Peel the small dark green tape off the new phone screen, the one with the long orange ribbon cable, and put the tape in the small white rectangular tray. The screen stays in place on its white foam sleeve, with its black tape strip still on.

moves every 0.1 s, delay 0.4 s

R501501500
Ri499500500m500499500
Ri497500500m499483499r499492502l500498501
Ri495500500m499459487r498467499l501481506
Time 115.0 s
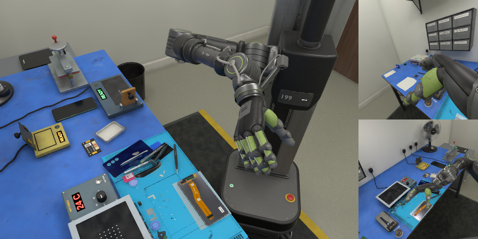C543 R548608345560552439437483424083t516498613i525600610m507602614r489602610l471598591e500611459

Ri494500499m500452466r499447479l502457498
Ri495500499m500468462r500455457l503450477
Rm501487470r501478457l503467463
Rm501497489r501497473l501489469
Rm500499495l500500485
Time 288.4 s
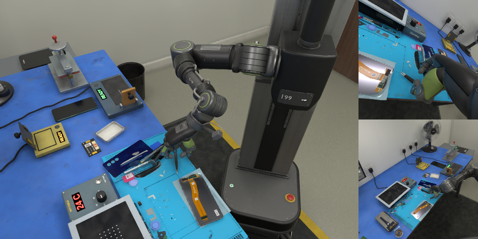C543 R496675396501599487400500494011t519532598i521569598m506550571r488546564l474544558e503635481

hold
hold
hold
R500500499
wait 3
R501505501
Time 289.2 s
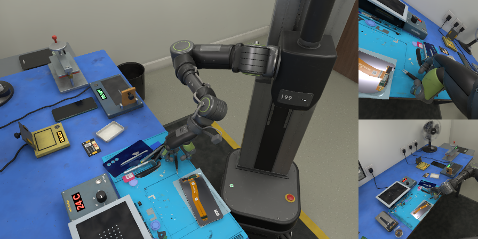C543 R496678396501599487400500494011t519532598i521569598m506550571r488546564l474544558e503635481

R501509501
R501511501
R501509500
R501507500
hold
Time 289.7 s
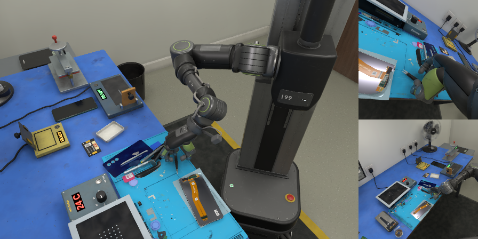C543 R496679396501599487400500494011t519532598i521569598m506550571r488546564l474544558e503635481

R500502500
hold
hold
R501501500
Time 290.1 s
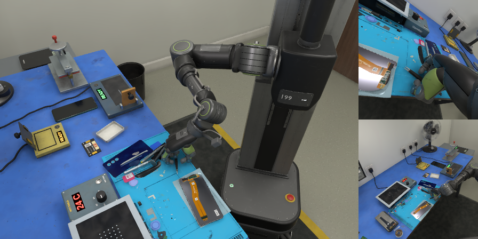C543 R496682396501599487400500494011t519532598i521569598m506550571r488546564l474544558e503635481

hold
Rt500505500i501495499
hold
Ri500495499
Ri500495499
Ri500495499
Rt500501500i501495499
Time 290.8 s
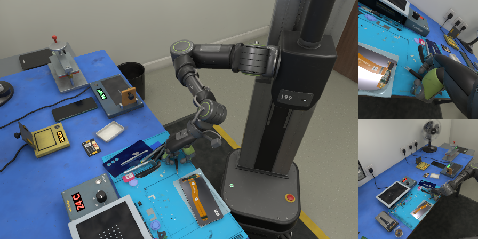C543 R496683396501599487400500494008t519534598i521566597m506550571r488546564l474544558e503635481

Rt500503500i501495499
Rt500504500
R501502500t500501499i500499499
Rt500504497i500497498m500500499r500500499
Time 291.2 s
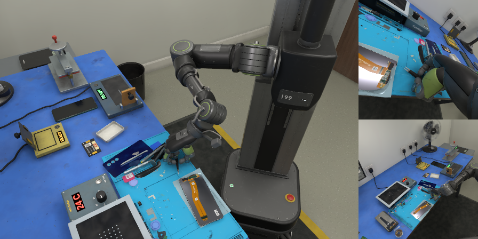C543 R496683396501599487400500494002t519537598i522561596m506550571r488546564l474544558e503635481

Rm500500498r500500498l500500499
Rt501504498i501496498m500500497
R500501500r500500498l500500498
Rm500500498r500500498
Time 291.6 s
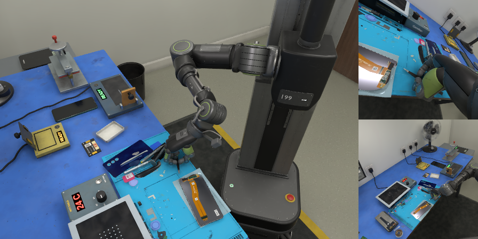C543 R496683396501599487400500494000t519539598i522558596m506550571r488546564l474544558e503635481

Rt500505498r500500498
Ri500496498m500500498l500500499
Rt501506497r500500499
hold
